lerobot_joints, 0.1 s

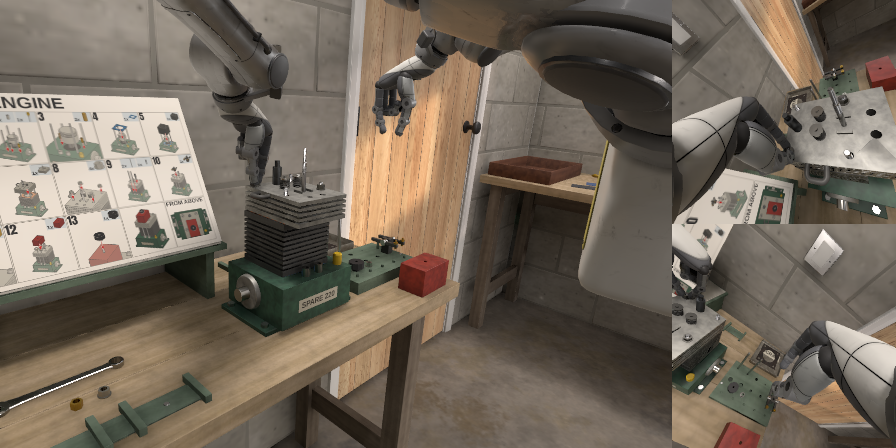R joints 97 82 -93 135 62 -65 83, 591 -248 352, 1 0 -100, 100 0 1, 12, tips 15 31 134, 17 70 135, 7 47 80, -11 43 71. L joints 99 46 -100 98 91 -31 18, 697 17 255, 0 1 -100, -54 84 1, 0, tips 17 -41 133, 18 -60 134, 7 -48 68, -11 -46 60. Torso joints 691. Base. Camera 42 512 422, 64 -71 -29, -73 -68 6
{"right_j1.pos": 97.0, "right_j2.pos": 81.8, "right_j3.pos": -92.7, "right_j4.pos": 134.6, "right_j5.pos": 61.9, "right_j6.pos": -65.1, "right_j7.pos": 83.4, "right_grip.pos": 12, "right_thumb_x.pos": 15.3, "right_thumb_y.pos": 30.7, "right_thumb_z.pos": 134.2, "right_index_x.pos": 16.5, "right_index_y.pos": 70.4, "right_index_z.pos": 135.5, "right_middle_x.pos": 6.7, "right_middle_y.pos": 47.5, "right_middle_z.pos": 80.3, "right_ring_x.pos": -10.5, "right_ring_y.pos": 43.2, "right_ring_z.pos": 71.0, "left_j1.pos": 98.6, "left_j2.pos": 45.7, "left_j3.pos": -100.4, "left_j4.pos": 98.5, "left_j5.pos": 91.2, "left_j6.pos": -31.1, "left_j7.pos": 18.1, "left_grip.pos": 0, "left_thumb_x.pos": 17.2, "left_thumb_y.pos": -41.5, "left_thumb_z.pos": 132.8, "left_index_x.pos": 17.5, "left_index_y.pos": -59.8, "left_index_z.pos": 134.4, "left_middle_x.pos": 7.2, "left_middle_y.pos": -48.3, "left_middle_z.pos": 68.1, "left_ring_x.pos": -10.7, "left_ring_y.pos": -45.7, "left_ring_z.pos": 60.5, "t1.pos": 690.8, "forward.pos": 0.0, "left.pos": 0.0, "turn_left.pos": 0.0}

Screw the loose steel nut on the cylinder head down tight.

{"right_j1.pos": 97.1, "right_j2.pos": 81.8, "right_j3.pos": -92.7, "right_j4.pos": 134.6, "right_j5.pos": 61.9, "right_j6.pos": -65.1, "right_j7.pos": 83.4, "right_grip.pos": 12, "right_thumb_x.pos": 15.3, "right_thumb_y.pos": 30.2, "right_thumb_z.pos": 134.4, "right_index_x.pos": 16.6, "right_index_y.pos": 70.2, "right_index_z.pos": 135.2, "right_middle_x.pos": 6.6, "right_middle_y.pos": 47.5, "right_middle_z.pos": 80.4, "right_ring_x.pos": -10.6, "right_ring_y.pos": 43.4, "right_ring_z.pos": 70.8, "left_j1.pos": 98.1, "left_j2.pos": 45.7, "left_j3.pos": -99.3, "left_j4.pos": 97.6, "left_j5.pos": 94.6, "left_j6.pos": -31.3, "left_j7.pos": 12.9, "left_grip.pos": 0, "left_thumb_x.pos": 17.1, "left_thumb_y.pos": -41.4, "left_thumb_z.pos": 132.9, "left_index_x.pos": 17.5, "left_index_y.pos": -60.4, "left_index_z.pos": 134.5, "left_middle_x.pos": 7.2, "left_middle_y.pos": -47.3, "left_middle_z.pos": 69.7, "left_ring_x.pos": -10.7, "left_ring_y.pos": -45.3, "left_ring_z.pos": 60.8, "t1.pos": 690.7, "forward.pos": 0.0, "left.pos": 0.1, "turn_left.pos": 0.0}
